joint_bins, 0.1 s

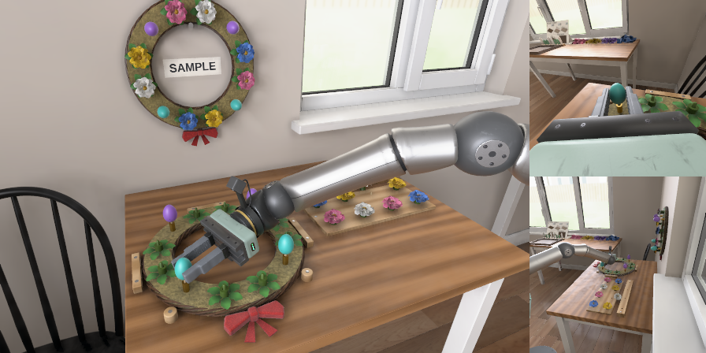R joints -10 70 2 51 94 56 61, 802 335 69, 34 91 -22, 94 -35 -1, 28. Torso joints 410. Base. Camera 483 645 454, 42 -79 -45, -88 -47 0

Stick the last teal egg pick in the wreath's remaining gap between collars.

128 128 128 128 128 128 128 0 128 128 128 128
